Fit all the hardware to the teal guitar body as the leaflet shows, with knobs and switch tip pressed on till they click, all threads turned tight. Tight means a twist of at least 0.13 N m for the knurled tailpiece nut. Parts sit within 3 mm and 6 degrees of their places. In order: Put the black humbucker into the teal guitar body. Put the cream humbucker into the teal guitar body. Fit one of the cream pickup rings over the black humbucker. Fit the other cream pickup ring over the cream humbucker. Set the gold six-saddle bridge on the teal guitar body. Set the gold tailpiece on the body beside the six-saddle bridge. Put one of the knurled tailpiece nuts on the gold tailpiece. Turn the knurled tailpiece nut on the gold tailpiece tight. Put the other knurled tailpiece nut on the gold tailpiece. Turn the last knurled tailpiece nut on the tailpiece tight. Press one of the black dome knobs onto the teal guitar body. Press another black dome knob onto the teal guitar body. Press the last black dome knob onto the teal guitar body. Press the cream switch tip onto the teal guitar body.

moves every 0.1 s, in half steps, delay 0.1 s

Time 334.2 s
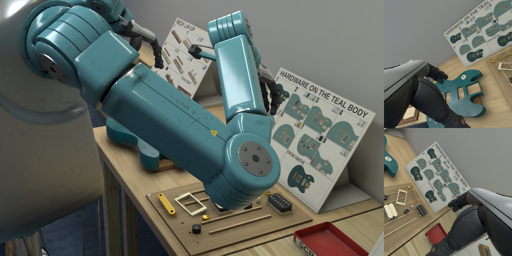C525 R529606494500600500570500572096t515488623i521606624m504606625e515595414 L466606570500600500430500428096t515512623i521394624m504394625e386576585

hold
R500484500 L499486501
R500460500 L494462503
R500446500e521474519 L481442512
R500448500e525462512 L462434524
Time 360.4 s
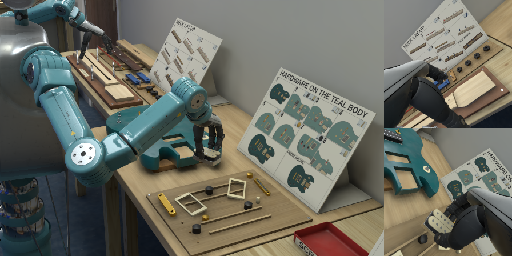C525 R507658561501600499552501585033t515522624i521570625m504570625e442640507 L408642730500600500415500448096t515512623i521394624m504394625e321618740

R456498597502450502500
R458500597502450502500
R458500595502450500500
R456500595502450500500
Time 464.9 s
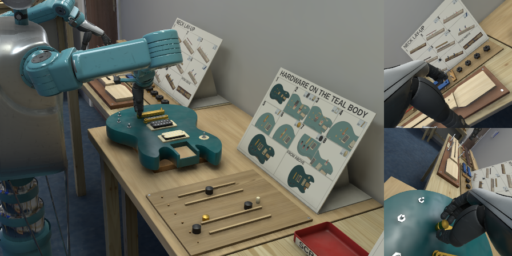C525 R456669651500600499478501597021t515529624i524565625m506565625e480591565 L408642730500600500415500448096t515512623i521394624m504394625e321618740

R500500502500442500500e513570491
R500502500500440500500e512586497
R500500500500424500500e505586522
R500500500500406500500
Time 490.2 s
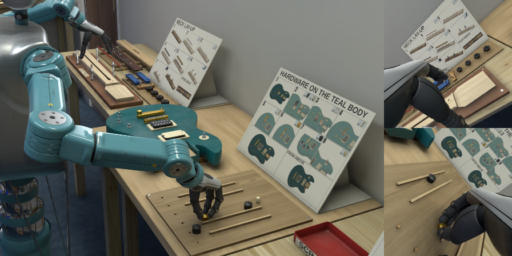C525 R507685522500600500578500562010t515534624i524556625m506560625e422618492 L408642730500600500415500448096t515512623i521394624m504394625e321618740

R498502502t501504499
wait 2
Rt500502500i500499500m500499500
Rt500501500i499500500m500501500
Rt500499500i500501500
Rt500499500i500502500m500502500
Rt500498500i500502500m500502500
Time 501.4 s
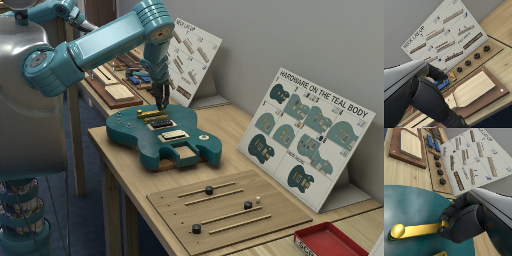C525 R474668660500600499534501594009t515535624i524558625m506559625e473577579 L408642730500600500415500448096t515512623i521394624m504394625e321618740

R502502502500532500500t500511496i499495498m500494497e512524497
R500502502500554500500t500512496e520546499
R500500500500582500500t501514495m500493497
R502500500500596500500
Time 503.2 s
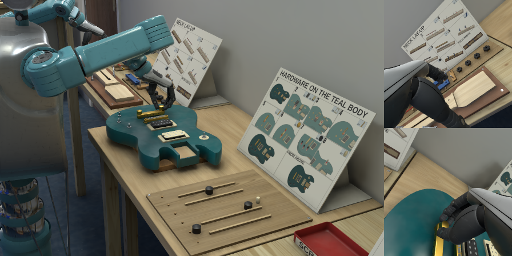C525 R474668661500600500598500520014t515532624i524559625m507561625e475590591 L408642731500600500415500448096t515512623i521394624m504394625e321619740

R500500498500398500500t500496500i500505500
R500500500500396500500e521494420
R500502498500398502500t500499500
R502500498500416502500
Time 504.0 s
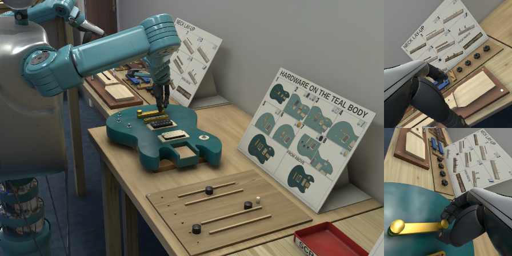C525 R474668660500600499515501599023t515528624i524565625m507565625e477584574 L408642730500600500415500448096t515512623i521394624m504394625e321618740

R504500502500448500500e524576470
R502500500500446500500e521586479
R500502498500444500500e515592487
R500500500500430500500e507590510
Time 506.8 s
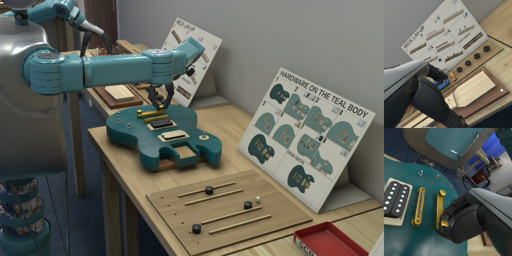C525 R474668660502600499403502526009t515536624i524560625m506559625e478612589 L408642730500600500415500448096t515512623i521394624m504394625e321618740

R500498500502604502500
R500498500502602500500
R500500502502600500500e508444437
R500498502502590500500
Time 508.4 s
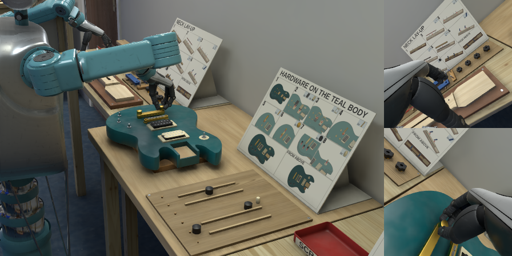C525 R474668660498600500595501530009t514535624i524558625m506558624e477598590 L408642730500600500415500448096t515512623i521394624m504394625e321619740

R500498500498550500500t504514496m500497499
hold
R502498500500502500500
hold
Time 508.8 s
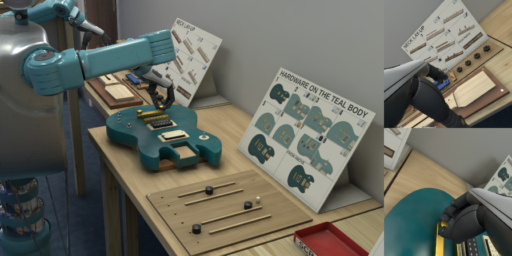C525 R474668660499600500600501499009t515535624i524558625m506559625e475598596 L408642730500600500415500448096t515512623i521394624m504394625e321618740

hold
Rt502508498i499496499m500498499
Rt500501500i500499500m500499500
Rt500499500i500501500m500501500
R502500500500492500500t500499500i500502500m500502500
R502500500500458500500t500499500i500502500m500503500
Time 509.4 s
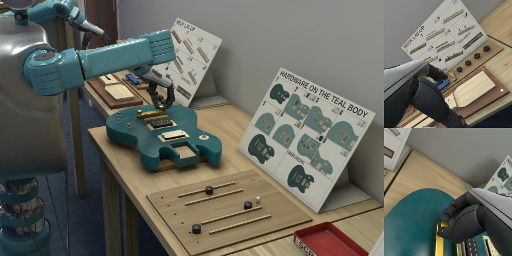C525 R474668661499600500600501500012t514533625i524559625m506559625e475598595 L408642730500600500415500448096t515512623i521394624m504394625e321618740

R500502500498420500500t501498500i500503500m500503500
R500502498498402500500t501496499i500504500m500505500e527492418
R500502498500396502500t501496499i500504500m500503500
R500500498500394502500e517494417
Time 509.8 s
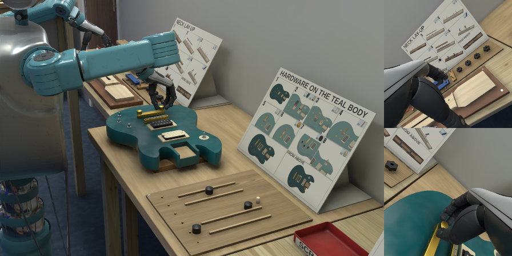C525 R474668660500600499584501554019t515530624i524563625m506564625e480597580 L408642730500600500415500448096t515512623i521394624m504394625e321618740

R500500498500398500500t500499500m501501500
R500500500500410500500e501480460
R500500500500424502500
R502498500500432502500
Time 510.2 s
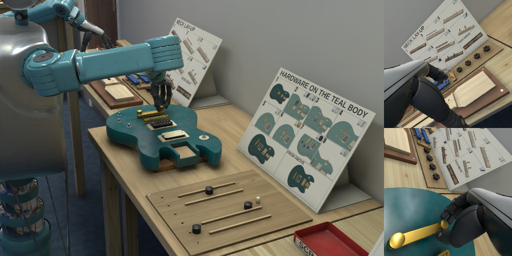C525 R474668660500600498530502595023t515528624i524565625m507565625e480594570 L408642730500600500415500448096t515512623i521394624m504394625e321618740

R502500500500434502500
R502500502502436500500e508544493
R500500502502434500500
R500502500500426500500
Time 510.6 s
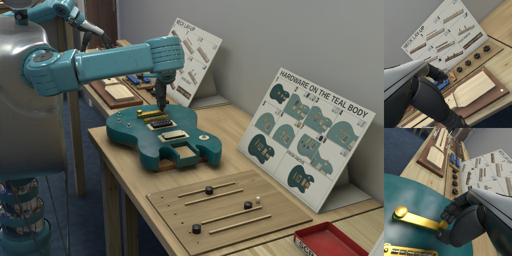C525 R474668661501600499483501599023t515528624i524565625m507565625e481601569 L408642730500600500415500448096t515512623i521394624m504394625e321618740

R500502500498416500500
R500500500498408500500
R500500502500402500500
R498500502500398500500e476520594
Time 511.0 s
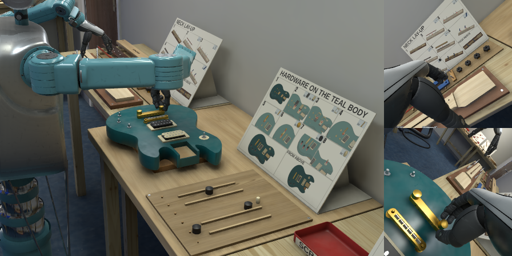C525 R475668660501600499428501570023t515528624i524565625m507565625e480612580 L408642730500600500415500448096t515512623i521394624m504394625e321618740

R498500502500396500500
R500500502500396498500
R500502500498396498500
R500500500498414498500
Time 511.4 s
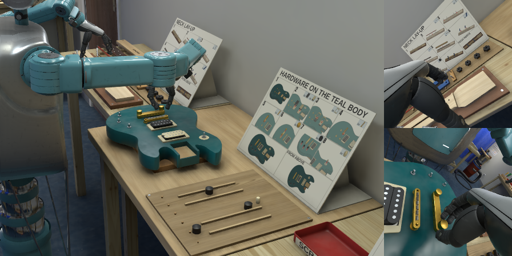C525 R474668661500600501400500501023t515528624i524565625m507565625e472614602 L408642730500600500415500448096t515512623i521394624m504394625e321618740

R498498500498454496500
hold
hold
hold
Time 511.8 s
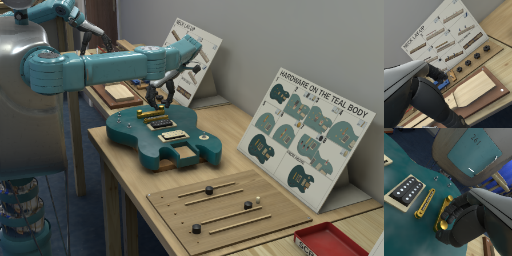C525 R474668661500600501404501472023t515528624i524565625m507565625e468613608 L408642730500600500415500448096t515512623i521394624m504394625e321618740

R502502502498500500500t500505500i500495500m500496500
hold
Ri500495500m500496500
R500500500500502500500t500504500i500495500m500496500
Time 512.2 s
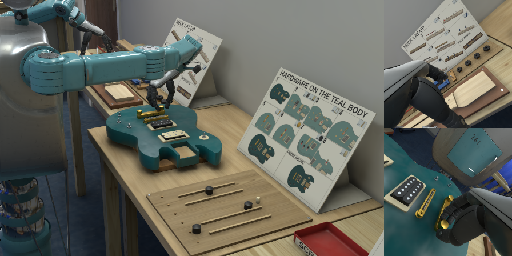C525 R474668661500600500404500472015t515532624i524561625m507562625e468613609 L408642730500600500415500448096t515512623i521394624m504394625e321618740

Rt500503500i500499500m499500500
R502500500500508500500t500501500m500501500e506492494
R502502500500542498500t500504499i499496499m500498499e529494458
R502502500500578498500t501508497i498494498m500495498
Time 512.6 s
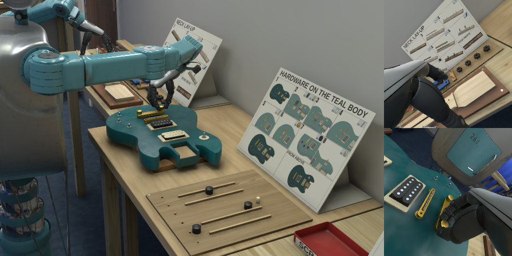C525 R474668661501600499402501478013t515533624i524561626m506562625e470612606 L408643730500600500415500448096t515512623i521394624m504394625e321618740

R502500498502598502500e557500394
R502500500502604502500t501507498i499494498
R502500500502606502500t501508498i499493498m500496499
R502498500502606500500t501509497m500495498e525480398
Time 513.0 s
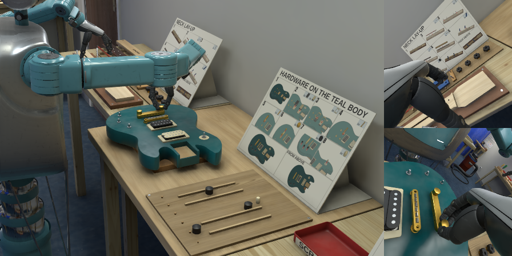C525 R474668660501600499407501538010t515535623i524560626m506560625e478612589 L408642730500600500415500448096t515512623i521394624m504394625e321618740

R502500500502604500500t501511496i498492497
R502500500502598500500e508444437
R502498500502586502500
R502498502502572502500i498493498e495432482
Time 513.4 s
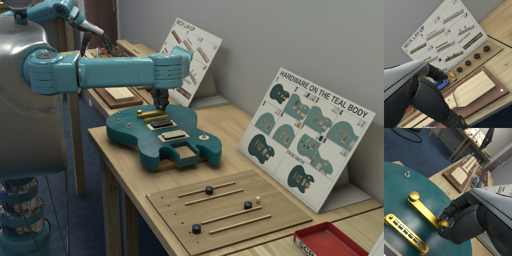C525 R474668660500600498465502594009t515535623i524559625m507559624e481602569 L408642730500600500415500448096t515512623i521394624m504394625e321618740

R502498500502566500500
R500500500502564500500e496472496
R500500500500566500500e504518494
R502500502500570500500
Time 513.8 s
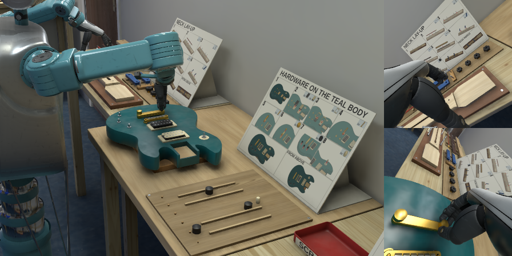C525 R474668660499600499507501600009t515535623i524559625m507559624e480594569 L408642730500600500415500448096t515512623i521394624m504394625e321618740

R502500502500580498500
R502498502502592498500
R502498502502600500500e490504565
R502498502502604500500
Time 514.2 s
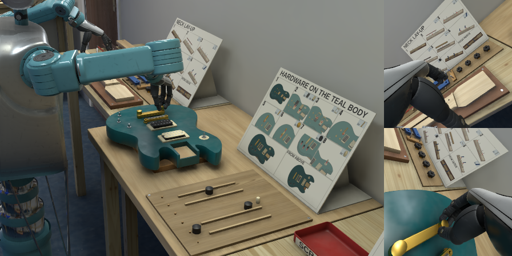C525 R474668660499600500568501573009t514535623i524558625m507559624e480599577 L408642730500600500415500448096t515512623i521394624m504394625e321618740

R502500502500604500500
R502500502500604500500t503513496e472510590
R502498500498578498500
R500498500498538498500
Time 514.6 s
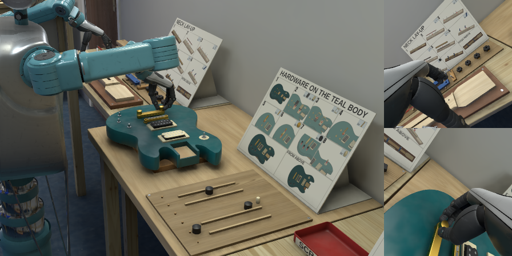C525 R474668661499600501600501508009t514534624i524557625m507559624e476601594 L408643730500600500415500448096t515512623i521394624m504394625e321619740

hold
hold
Rt503512496i499495498
Rt501506498i499497499m500498499
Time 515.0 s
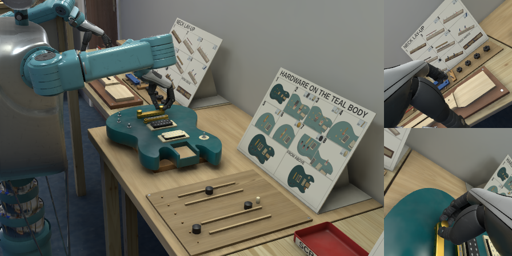C525 R474668660500600501600500499009t514534624i524558625m507559624e475601595 L408642730500600500415500448096t515512623i521394624m504394625e321618740

Rt500499500i499500500m500501500
R502498500500498500500i500501500
R502498500500492500500t500499500i500502500m500502500
R502500500500458500500t500499500i500502500m500502500
R500502500500420502500t500498500i500503500m500504500
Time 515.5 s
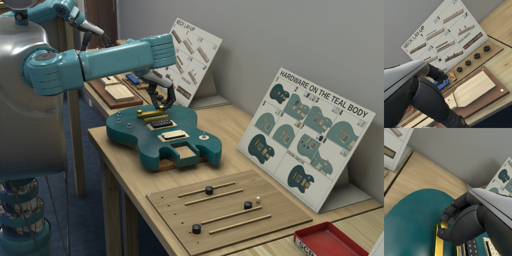C525 R474668661500600501599500512014t514531624i524560625m507561624e476600592 L408642730500600500415500448096t515512623i521394624m504394625e321618740

R500502498500400502500t500498500i500503500m500503500e525486416
R500500498500396500500t500498499
R500500498500396500500
R500502498500398502500t501500500i500503500
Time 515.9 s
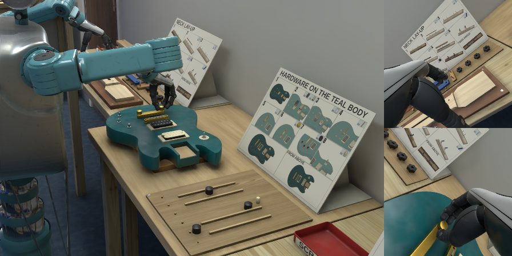C525 R474668660500600499566501575019t514529623i524563625m507564624e480599575 L408642730500600500415500448096t515512623i521394624m504394625e321618740

R500500500500410502500t501500501m500501501e501478460
R500500500500424502500
R500498500500432500500m500501501
R502500500502434500500t500499500m500501500
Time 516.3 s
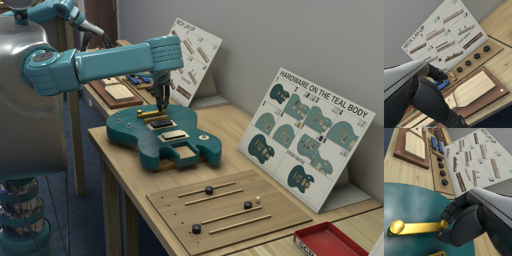C525 R474668660500600498512502599021t515529624i524565625m507565625e480595569 L408642730500600500415500448096t515512623i521394624m504394625e321618740

R502500502502434500500e506542496
R500500502500434502500e508576499
R500500500500424500500e505586516
R502502500500412500500
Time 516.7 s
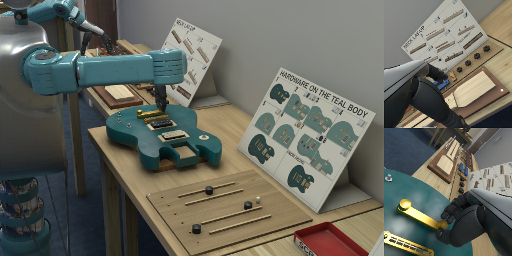C525 R474668660500600499463501593023t515528624i524565625m507565625e482608569 L408643730500600500415500448096t515512623i521394624m504394625e321619740

R500500502500402500500
R498500502500396500500
R498500502500396500500e473510604
R500502502498396498500
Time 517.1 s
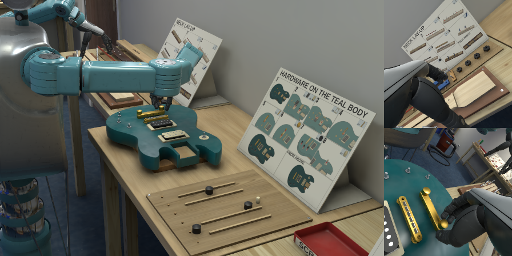C525 R475668661499600500410499544023t515528624i524565625m507565625e479615586 L408642730500600500415500448096t515512623i521394624m504394625e321619740

R500500502498396498500e448486616
R498500502498396498500
R500498502500422496500
R500500500498462496500
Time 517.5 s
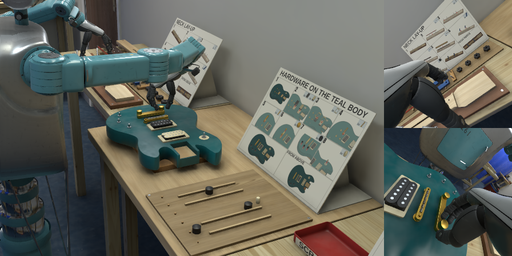C525 R474668661499600500403499476023t515528624i524565625m507565625e468614608 L408643731500600500415500448096t515512623i521394624m504394625e321618740

hold
hold
hold
hold
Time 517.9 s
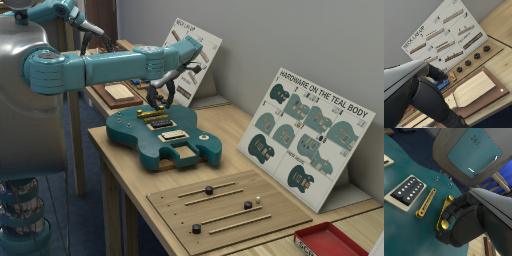C525 R474668661500600499404500472023t515528624i524565625m507565625e467614610 L408642730500600500415500448096t515512623i521394624m504394625e321618740

Rt500503500i500497500m500497500
R500498498502502500500t500505500i500495500m500495500
Ri500495500
Rt500504500i500495500m500495500
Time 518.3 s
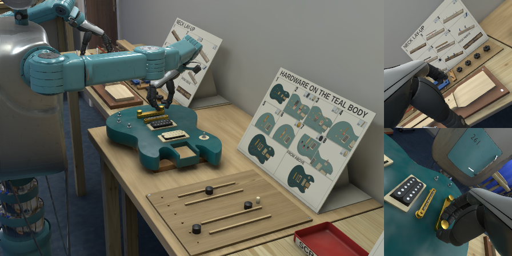C525 R474668661500600500404500472015t515532624i524561625m507562625e468613608 L408642730500600500415500448096t515512623i521394624m504394625e321618740

Rt500504500i500495500m499500500
R500500500500508500500
R502502500500542500500t500504499i499498499m500497499
R502502500500578500500t501508497i499496498m500495498e549500419
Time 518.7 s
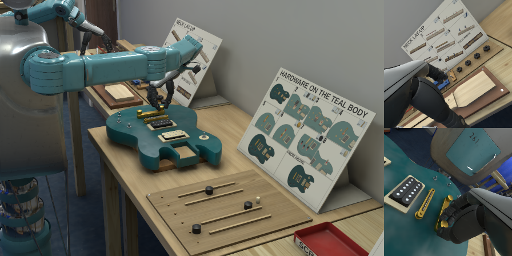C525 R474668661501600500401501485012t515534624i524559626m506561625e470614605 L408642730500600500415500448096t515512623i521394624m504394625e321618740

R502502500502598500500
R500500500502604500500i499495498m500495498
R500500500502606500500t501508498i498494498e535490389
R500500500502604502500t501510497i498493498m500495498
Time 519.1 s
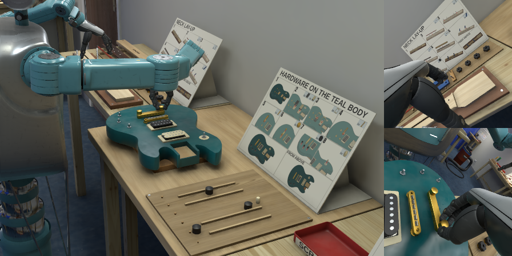C525 R474668660502600499417502555009t515535624i524559625m506559625e480613582 L408642730500600500415500448096t515512623i521394624m504394625e321618740

R502500500502602502500t502511497m500495498
R502500500502600500500t502511496e510450435
R502500500502588500500e503434460
R502500500502574500500
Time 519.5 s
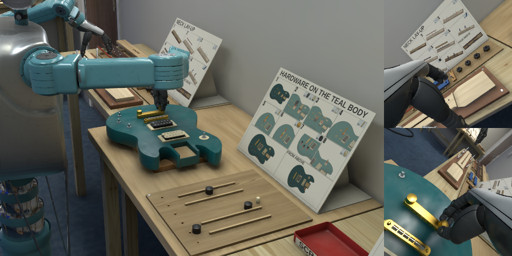C525 R474668660501600499473501596009t515535624i524559625m507559625e482603569 L408643730500600500415500448096t515512623i521394624m504394625e321619740

R500500500502568502500
R500500500500570502500e498482496
R500500500500572500500
R500500500500576500500
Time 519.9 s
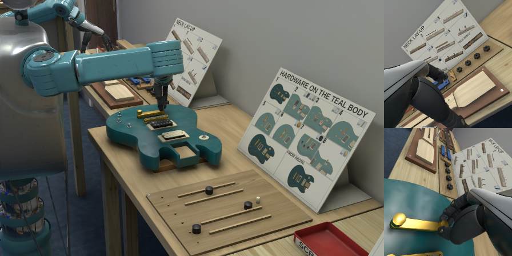C525 R474668660500600499523501597009t515535623i524559625m507559625e481598568 L408642730500600500415500448096t515512623i521394624m504394625e321618740

R500500500500588500500
R500500502500598500500
R500500502502604500500e487504577
R502498500502604500500
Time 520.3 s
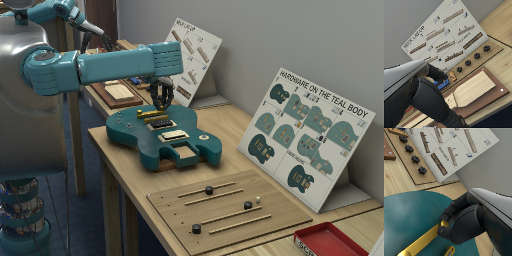C525 R474668660499600500580501560009t515535623i524558625m507559625e480600579 L408642730500600500415500448096t515512623i521394624m504394625e321618740

R502498500500604500500
R500500500498598500500e471510584
R500498500498562498500
hold
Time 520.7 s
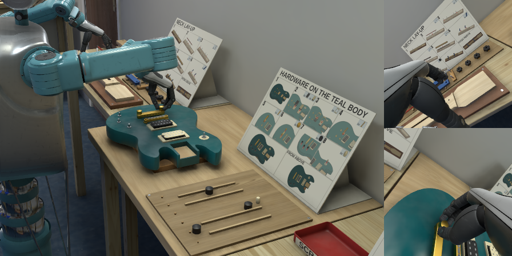C525 R474668660499600500600501500009t515534623i524558625m507559625e476602595 L408643731500600500415500448096t515512623i521394624m504394625e321619740

R500498500500504500500
hold
hold
hold
hold
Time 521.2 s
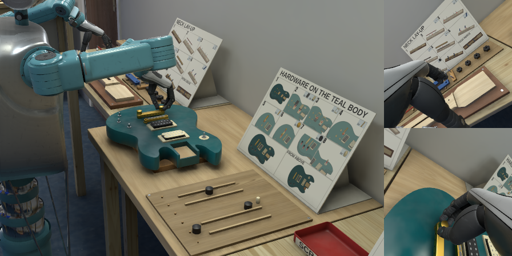C525 R474668660499600500600501498009t515534623i524558625m507559625e475602595 L408642730500600500415500448096t515512623i521394624m504394625e321618740

hold
R502496500
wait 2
Rt501506498i499497499m500498499
Rt500501500i500501500m500499500
R500498500500498500500t500499500m500501500
R500498500500492500500t500499500i500502500m500502500
R500500500500458500500t500499500i500502500m500503500
R500500498500420500500t500498500i500503500m500503500
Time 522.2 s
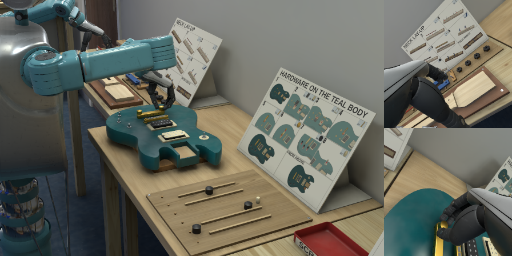C525 R474668661500600500599500511014t515532624i524560625m507561625e477602592 L408642730500600500415500448096t515512623i521394624m504394625e321618740

R500500498500400500500t500497500i500503500m500503500e526486414
R502500498500396500500t500497499
R500500498500396502500t500499500i500503500m500502500
R500500498500398502500e509494429
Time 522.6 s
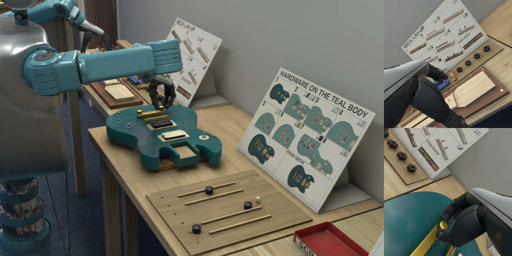C525 R474668660500600499572501569020t515529624i524563625m507564625e480600579 L408642730500600500415500448096t515512623i521394624m504394625e321618740

R500502498500408502500m500501500e501478458
R500500500500420502500m500501500
R500500502500428500500t500499500
R502500502500432500500
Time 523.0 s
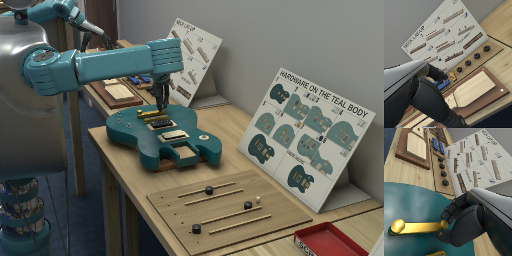C525 R474668660500600499510501599021t515529624i524565625m507565625e481597568 L408642730500600500415500448096t515512623i521394624m504394625e321618740

R504500500500434500500e502520504
R502500500502432502500
R498500502502424502500
R498502500500416500500
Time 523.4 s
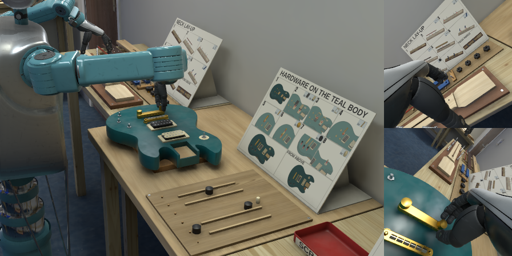C525 R474668660500600499460501592022t515528624i524565625m507565625e481605570 L408642730500600500415500448096t515512623i521394624m504394625e321618740

R500500502500408500500e492538561
R500500502500402500500
R500500502500398498500
R498502500498396498500
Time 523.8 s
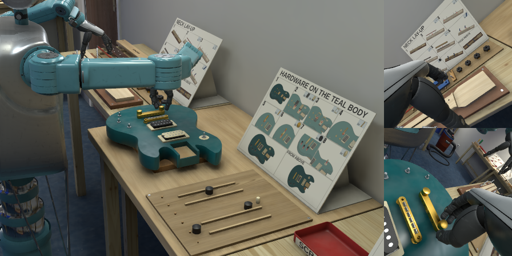C525 R474668660500600500415500552022t515528624i524565625m507565625e480611581 L408642730500600500415500448096t515512623i521394624m504394625e321618740

R498500502498396498500e452500615
R500500502498396498500
R500498500500422498500
R500500500498462498500
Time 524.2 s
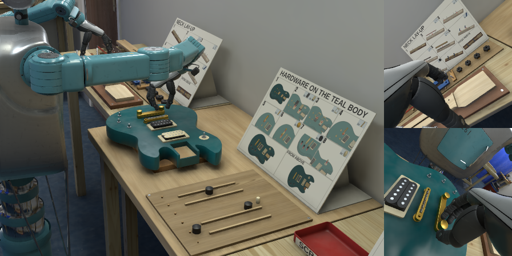C525 R474668661499600501402499481022t515528624i524565625m507565625e471613604 L408642730500600500415500448096t515512623i521394624m504394625e321618740

R502500498498490496500
hold
hold
hold
